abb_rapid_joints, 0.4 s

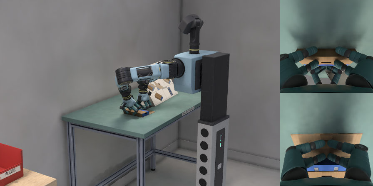R joints 75 4 -99 80 -103 78 74, 420 56 860, 0 0 -100, -100 -7 0, 3, tips 19 -10 110, 19 10 109, -19 10 110, -19 -9 109. L joints 87 63 -115 112 -83 45 45, 411 177 876, 4 -43 -90, 100 7 1, 37, tips 19 27 111, 19 -27 111, -19 -26 110, -19 26 110. Torso joints 739. Base. Camera -1289 2094 1684, 63 -74 -25, -76 -65 -1
T_ROB_R: MoveAbsJ [74.9,4.1,-99.1,79.7,-103.3,77.7,74.4], vmax, fine, tool0;
T_ROB_R: g_MoveTo 3.1;
T_ROB_R: Set_thumb [18.7,-9.7,109.5];
T_ROB_R: Set_index [18.6,9.6,109.4];
T_ROB_R: Set_middle [-18.6,9.5,109.6];
T_ROB_R: Set_ring [-18.6,-9.1,109.4];
T_ROB_L: MoveAbsJ [87.4,63.4,-115.5,112.3,-83.0,45.0,44.6], vmax, fine, tool0;
T_ROB_L: g_MoveTo 37.4;
T_ROB_L: Set_thumb [18.6,26.9,111.2];
T_ROB_L: Set_index [18.6,-26.6,111.0];
T_ROB_L: Set_middle [-18.6,-25.9,110.1];
T_ROB_L: Set_ring [-18.6,26.2,110.4];
Set_torso [739.4];
Set_base [0.0,0.0,0.0];

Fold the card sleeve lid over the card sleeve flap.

T_ROB_R: MoveAbsJ [74.7,3.4,-99.1,78.7,-103.3,77.5,74.0], vmax, fine, tool0;
T_ROB_R: g_MoveTo 3.6;
T_ROB_R: Set_thumb [18.7,-9.9,109.8];
T_ROB_R: Set_index [18.6,10.0,109.3];
T_ROB_R: Set_middle [-18.6,9.5,109.7];
T_ROB_R: Set_ring [-18.6,-9.8,109.4];
T_ROB_L: MoveAbsJ [86.4,61.9,-116.3,111.2,-84.6,44.1,45.8], vmax, fine, tool0;
T_ROB_L: Set_thumb [18.6,26.2,111.0];
T_ROB_L: Set_index [18.6,-27.3,111.5];
T_ROB_L: Set_middle [-18.6,-36.9,118.1];
T_ROB_L: Set_ring [-18.6,32.1,113.3];
Set_torso [738.2];
Set_base [0.0,-0.1,0.0];
